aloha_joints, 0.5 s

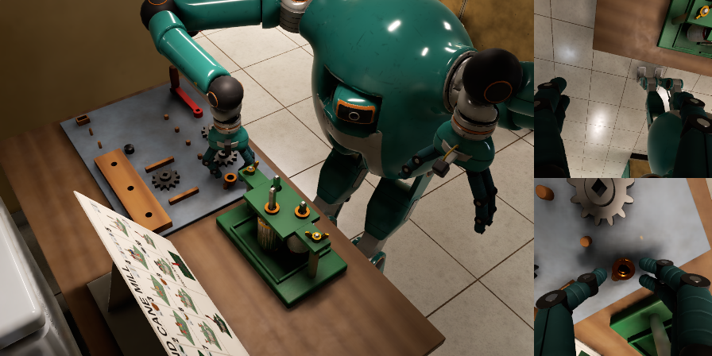R joints 94 63 -75 127 84 -83 -53, 384 -140 48, 0 0 -100, -74 67 0, 38, tips 0 -28 145, 12 27 146, -12 27 147. L joints -1 114 55 118 -55 104 -42, 323 332 306, 0 0 -100, 0 -100 0, 126, tips 0 75 145, 12 -74 147, -12 -74 147. Torso joints 425. Base. Camera 926 521 928, -49 -48 -73, -72 70 2
[-0.025, 1.987, 0.962, 2.064, -0.958, 1.815, -0.729, 1.00, 0.000, 0.075, 0.145, 0.012, -0.074, 0.147, -0.012, -0.074, 0.147, 1.634, 1.099, -1.306, 2.213, 1.469, -1.454, -0.927, 0.30, 0.000, -0.028, 0.145, 0.012, 0.027, 0.146, -0.012, 0.027, 0.147, 0.425, 0.000, 0.000, 0.000]

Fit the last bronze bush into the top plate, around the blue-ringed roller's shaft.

[-0.025, 1.987, 0.962, 2.064, -0.958, 1.815, -0.729, 1.00, 0.000, 0.075, 0.145, 0.012, -0.074, 0.147, -0.012, -0.074, 0.147, 1.614, 1.092, -1.317, 2.208, 1.440, -1.441, -0.927, 0.23, 0.000, -0.023, 0.145, 0.012, 0.023, 0.146, -0.012, 0.022, 0.147, 0.425, 0.000, 0.000, 0.000]
